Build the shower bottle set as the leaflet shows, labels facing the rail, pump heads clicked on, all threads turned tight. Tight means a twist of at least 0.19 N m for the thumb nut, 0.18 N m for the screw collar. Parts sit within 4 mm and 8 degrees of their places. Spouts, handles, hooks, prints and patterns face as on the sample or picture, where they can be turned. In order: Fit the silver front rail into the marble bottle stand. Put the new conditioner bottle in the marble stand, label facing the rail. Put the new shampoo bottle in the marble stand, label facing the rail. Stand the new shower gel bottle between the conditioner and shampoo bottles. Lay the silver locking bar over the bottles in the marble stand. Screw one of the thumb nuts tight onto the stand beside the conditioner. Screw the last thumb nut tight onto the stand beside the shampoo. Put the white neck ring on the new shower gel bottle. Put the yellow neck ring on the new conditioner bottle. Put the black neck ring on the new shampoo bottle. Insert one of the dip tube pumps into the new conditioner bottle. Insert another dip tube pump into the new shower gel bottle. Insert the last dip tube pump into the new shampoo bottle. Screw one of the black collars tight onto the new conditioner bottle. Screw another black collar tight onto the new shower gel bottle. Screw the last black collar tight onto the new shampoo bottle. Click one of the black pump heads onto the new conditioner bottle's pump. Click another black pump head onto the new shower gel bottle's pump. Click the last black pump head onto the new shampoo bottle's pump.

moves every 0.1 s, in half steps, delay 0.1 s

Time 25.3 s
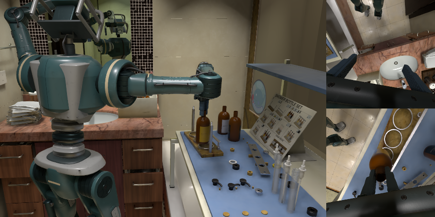C516 R550601572499600500566501576022e542548497 L393514615499600500410499543110e329486585

R512504503500500500500
R504500498
hold
hold
hold
R500506500499500498500
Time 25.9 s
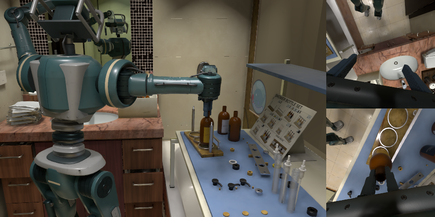C516 R554602573500600500565500576022e542548499 L393514615499600500410499543110e329486585

R500514500497500499500
R497522499
R500524500
R500520500
R500514500
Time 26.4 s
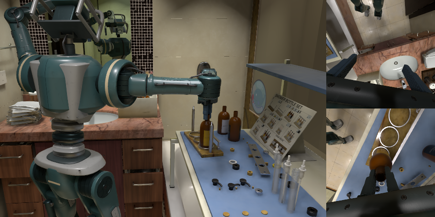C516 R554607573500600499565501576022e542550499 L393514615499600500410499543110e329486585

R500506500
hold
hold
R500500500500500500521
hold
hold
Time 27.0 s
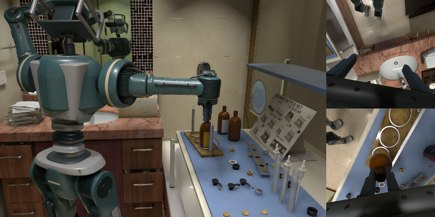C516 R554608573500600498565501576028e542550499 L393514615499600500410499543110e329486585

hold
hold
hold
R500492500
R500474500
R503462501
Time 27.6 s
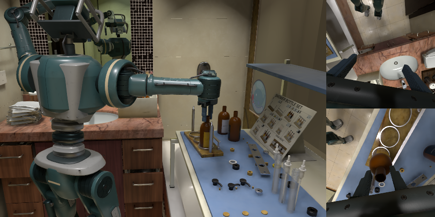C516 R554608573500600498565501576043e542550499 L393514615499600500410499543110e329486585

R509462500
R521468502500498500500
R532478503
R546486505502498499500
R560494505
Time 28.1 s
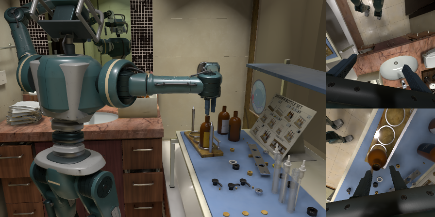C516 R558599574500600499565501576043e542548500 L393514615499600500410499543110e329486585

R559500504
R546502503500500500500
R527502501
hold
hold
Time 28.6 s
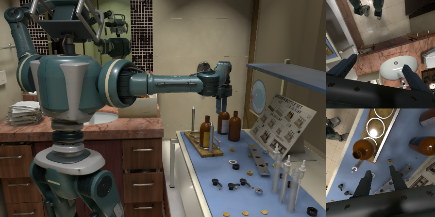C516 R571598574500600499564500577043e541548505 L393514615499600500410499543110e329486585

hold
hold
B503499500
R501500502 B514497500
B529493500
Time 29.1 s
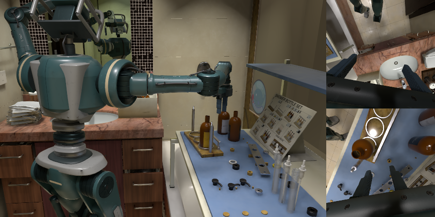C516 R571598574501600499564500577043e542548505 L393514615499600500410499543110e330486585

B542490499
R504506505 B551488499
B555488500
B554488500
B549489500
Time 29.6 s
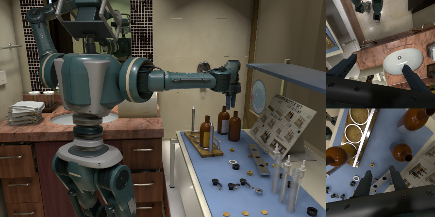C516 R589598595501600499564500577043e556548523 L411514636499600500410499543110e345486604

B541490499
B528493499
B513497500
hold
hold
